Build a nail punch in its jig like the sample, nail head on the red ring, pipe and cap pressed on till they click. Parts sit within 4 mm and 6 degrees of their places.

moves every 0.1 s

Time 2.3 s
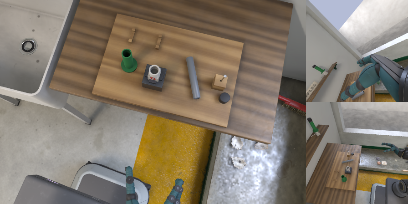C577 R500636244521511597595523477080t513490603i518589604m503590605e388642206

R501500501
Re500500504
Re500501510
hold
hold
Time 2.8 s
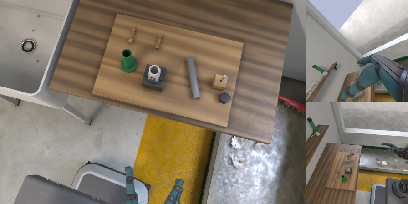C577 R500636244521511597594523477080t513490603i518589604m503590605e388643208

hold
hold
B504500500
B517500500
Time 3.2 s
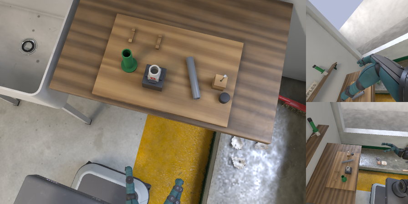C577 R501636244521511597595523477080t513490603i518589604m503590605e388643208

B532500500
B542500500
B541500500
B529500500
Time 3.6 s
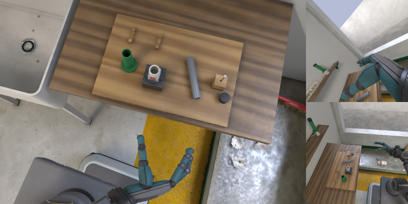C577 R506637260521511597595523477080t513490603i518589604m503590605e393643222

hold
hold
hold
hold
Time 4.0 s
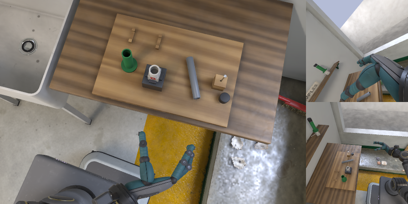C577 R506636260521511597595523477080t513490603i518589604m503590605e394643225

hold
hold
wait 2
Rm500497500
Ri498500500m500480498
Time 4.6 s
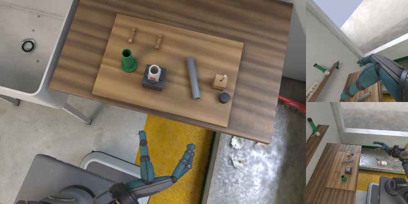C577 R506636261521511597595523477080t513490603i518589604m503588605e394643225

Ri496500500m501457483
Ri495500500m502452463
Rm501468462
Rm501487475
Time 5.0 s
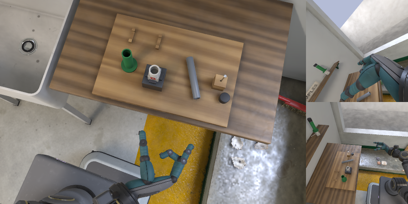C577 R506636261521511597595523477061t513490603i513588604m505538570e394643225

hold
Rm500499495
hold
R503502501498500500500m500500497
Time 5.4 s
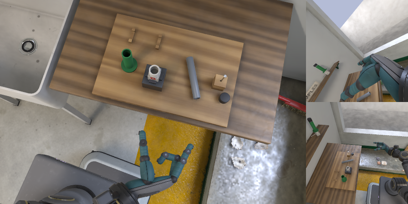C577 R506636261521511597595523477060t513490603i513587604m505537563e394643225

R508507500494501499500
R516515500486501497500e510490497
R525525499477501494500e517484494
R534535499467499491500e526478491
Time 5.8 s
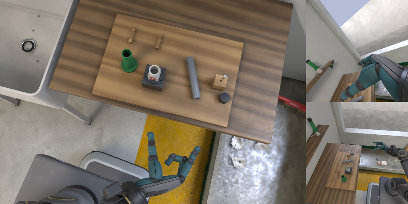C577 R512642260523527594595515473060t513490603i513587604m505537562e397640224

R541544498458497489500e534474491
R546551497450494486500e543471490
R550555496444490483500e550471490
R553556499439485480500e557473491
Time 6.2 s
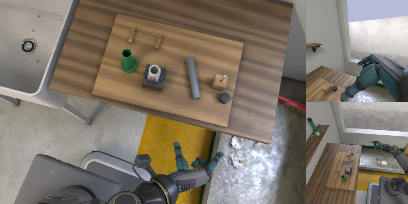C577 R527661258524571566597484481060t513490603i513587604m505537562e410630220

R554555505436478476500e564477494
R554552515436472473500e568482498
R551549527438466470500
R546545539442461468500
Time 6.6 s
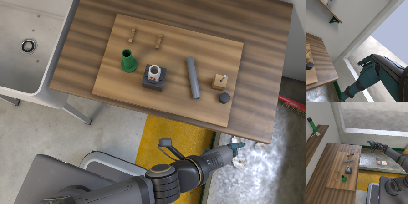C577 R546680261538592512585460535060t513490603i513587604m505537562e433624219

R538542551447458466500
R528539560455457467500
R517537565463459468500
R507533564471462471500
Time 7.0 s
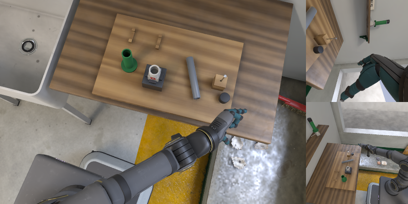C577 R556692279569572493539470587060t513490603i513587604m505537562e455625223

R499528557478467475500
R495522547484473480500
R494516533490481486500
R496509520495489492500
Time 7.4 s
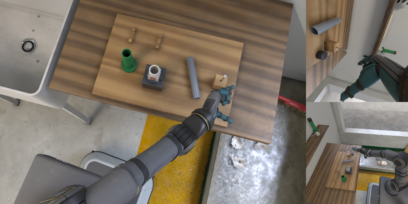C577 R556699295584554505505483598060t513490603i513587604m505537562e466629228

R498504508
hold
hold
hold
R496506506499500498500t500502501i500498501
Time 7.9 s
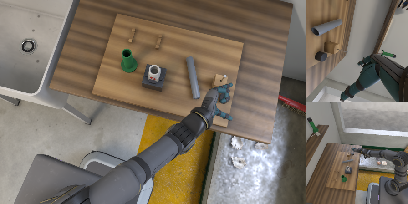C577 R555700296585553506503484599060t513490603i513587604m505537562e467630228

R490512513498499496500t500507501i500493499
R483520524496499493500t500510498i500488493
R479524532495499491500t500512494i500488489
R477527541493499489500i500489487
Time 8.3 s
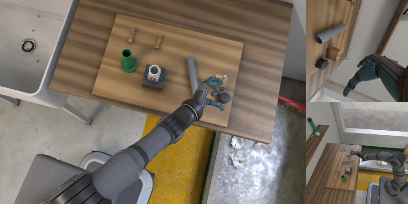C577 R550706304589546505500488599040t513502602i513573597m505537562e468632234

R477527546492499487500i501490492
R480528544491499486500t497499492i501489496
R484529537492499487500i501490499
R496524524494499490500t499499487i501488500
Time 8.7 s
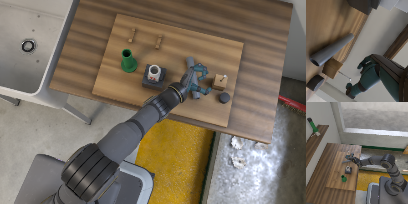C577 R544715318595532503498498600029t513507597i514560591m505537562e471638247

R506516512t500505492i501495500
R509507504t501510495i501495500
R506502501t501511497i501497500
Rt500509499i500497500
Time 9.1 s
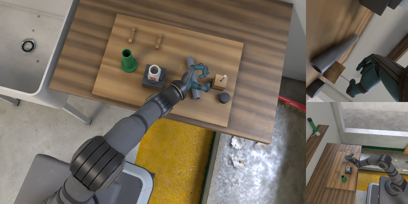C577 R546718320596529502498500600016t514516591i515554592m505537562e473643251

Rt501510499
Rt500506500i500497499
Rt501507497i502489495m500500498
Rt500500499i500499500m501500500
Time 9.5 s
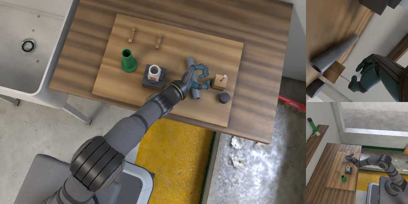C577 R546718320596529503497500600005t514525590i516548589m505537561e473643251

Rt500502500i499502501m500500501
Rt500501501m500500501
hold
Ri500501500
R502500500
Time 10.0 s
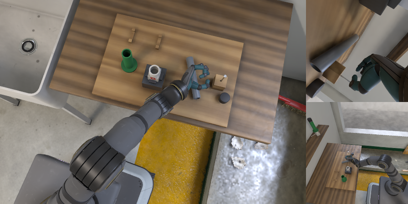C577 R546718320596529503497500600006t514526590i515552592m505537562e473643251

R510503500499500500500
R519506500
R525508500
R525508500
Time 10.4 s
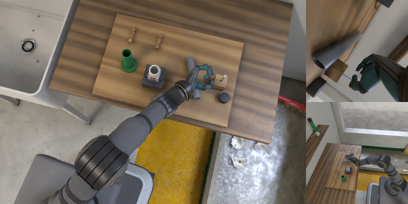C577 R551720320596529502498500600006t514526590i515553591m505537562e475645252

R522507501
R519506501e513511499
R513504501
hold
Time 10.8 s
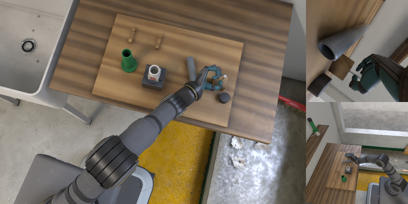C577 R558722321596529502498501600006t514526590i515553591m505537562e479649252

hold
Rt500502500i500498500
Rt500504500i500495500
hold
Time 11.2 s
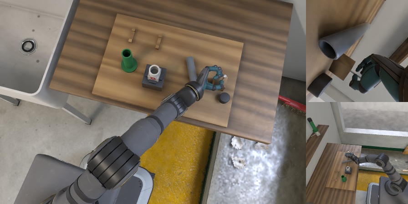C577 R558722321596529502497500600002t514528590i515550592m505537562e480649252

Rt500503500i500495500
Rt500503500i500495500
Ri500495500
Rt500503500i500495499
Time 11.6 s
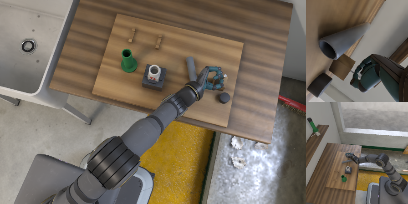C577 R558722321596529502497500600000t514531590i516545592m505536562e480649252

Rt500503500
Rt500501500i500499500
Rt501501499i501498499
Rt501503497i501495497m500500498
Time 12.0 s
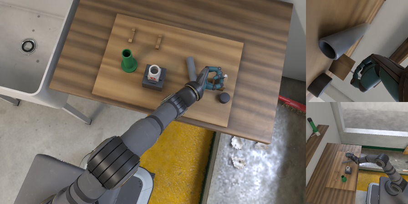C577 R558722321596529502497500600000t515532590i516544592m505537562e480649252

Rt501504497m500500497
Rt501505498i501494497
Rt501506498m500500497
Rm500500497
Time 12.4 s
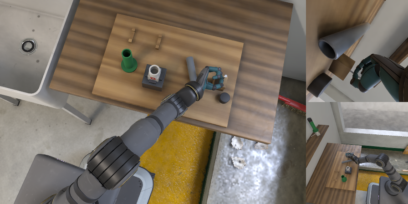C577 R558722321596529502497500600000t515532591i517543592m505537559e480649252

hold
hold
R501491500m500500497
R501482500
R501471500
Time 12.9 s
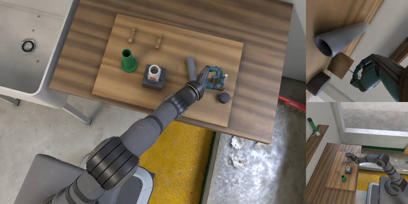C577 R558720321596529502497500600000t515532591i517543592m505537555e479648251

R500466500m500501498
R500463500501500500500
R499464499502501501500
R497474498507503503500
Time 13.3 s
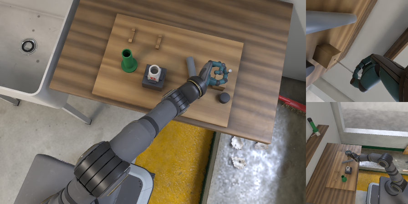C577 R558708321596530502498500600000t515532591i517543592m505538553e475642248

R493486496511505505500
R490497495516507507500
R489502494518508507500
R488503494520509508500
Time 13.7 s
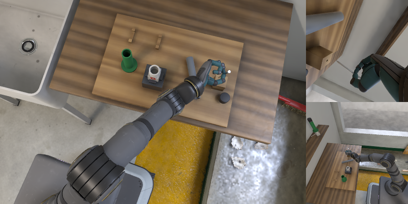C577 R555705319593536501505484599000t515532591i517543592m505538553e473639246

R487504494520509508500
R487503494520509508500
R487504494520509508500
R487504493520509508500
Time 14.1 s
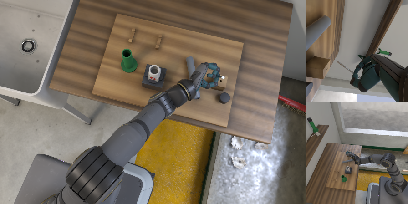C577 R551707317590544501518462591000t515532591i517543592m505538553e472639246

R486504493519509508500
R485504491519510508500e501499497
R483503490519510508500
R481503489519511508500
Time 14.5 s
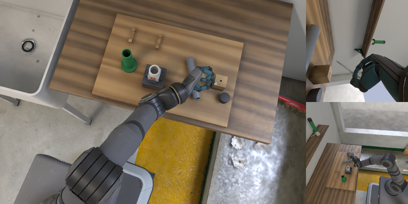C577 R545708314585552502532445577000t515532591i517543592m505538553e473639245

R478502488519511508500
R476502487518512508500
R474502486518512508500
R471502484517512509500
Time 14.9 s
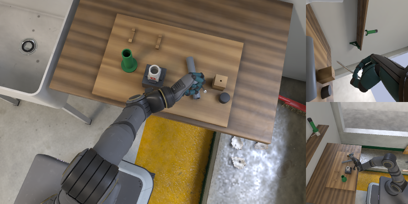C577 R537709310580559503547433558000t515532591i517543592m505538553e470637244

R469502483517512509500
R468501482517513509500
R467502481517514509500
R466502482517514509500
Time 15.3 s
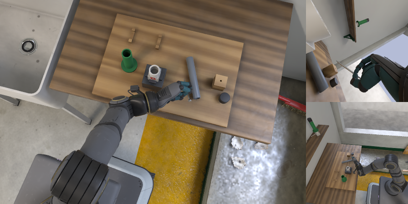C577 R526710304574567505561429536000t515532591i517543592m505538553e466634243

R465503483517514509500
R464505486516514509500
R463508488516514509500
R460512492515515509500
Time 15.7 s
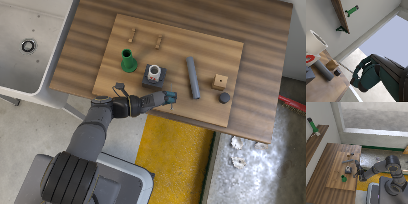C577 R513712299568573507572432511000t515532591i517543592m505538553e462633243

R459515496515515509500e501507514
R460517499513515509500
R465517501512513508500
R476513507508510506500
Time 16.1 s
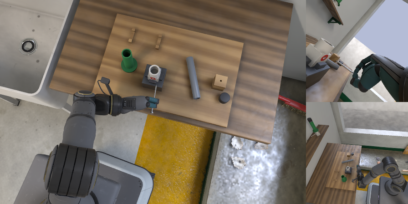C577 R499718298562578509578439487000t515532591i517543592m505538553e463635248

R488507513505506504500
R497503512
hold
R501500502
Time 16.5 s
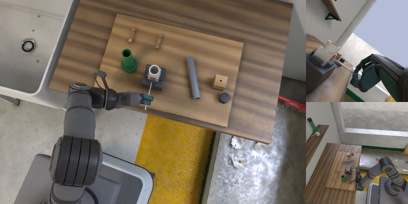C577 R496720302560580509579443480000t515532591i517543592m505538553e463638252

hold
hold
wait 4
R501500503
R502499505
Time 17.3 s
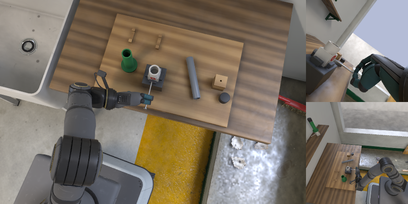C577 R496720302560580509580443480000t515532591i517543592m505538553e464638252

R502499507
R502499507
R502500506
R502500506
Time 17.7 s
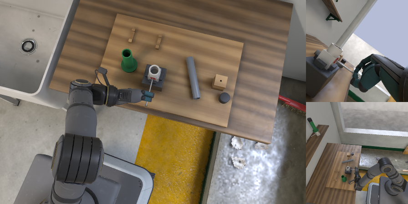C577 R497719304560580509579443480000t515532591i517543592m505538553e464639253

hold
hold
hold
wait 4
R501500504500501500500
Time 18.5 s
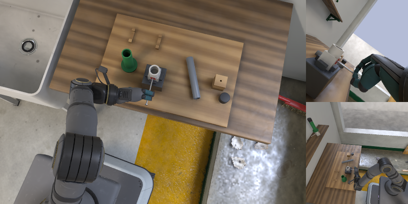C577 R497719305560580509580443480000t515532591i517543592m505538553e464639254

R502500507500502501500
R503500509501502503500
R503499509501501507500
R504499509503500511500
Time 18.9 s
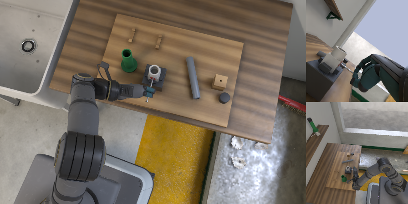C577 R498720308556582509582447478000t515532591i517543592m505538553e465640254

R505499510504500515500
R506499512505500518500
R505499513505500519500
R505499513504499519500
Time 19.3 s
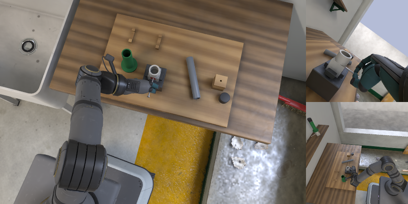C577 R499720312539591514591465475000t515532591i517543592m505538553e466638250

R505499512504499517500
R505499510504500514500
R503499508503500510500t501504498i500496498e508501493
R502500504502500506500t500502499i500499499
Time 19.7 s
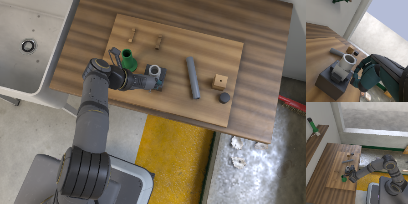C577 R500720316524596518595481475000t515532591i516543592m505538553e468637247

R501500502t500499500i500501500
Rt500498500
Rt500497500i500502500
Rt500496500i500506500m500500501
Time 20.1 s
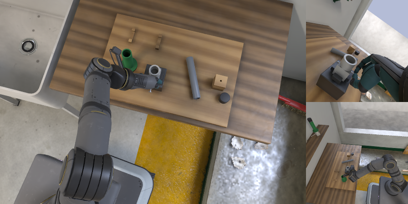C577 R500720316522596518595483475000t515530591i517545592m505538553e469637246

Rt500493500i499510500m500499505
Rt500495500m500500505
Rt500498500i499505500m500500505
Ri499502500m500500505
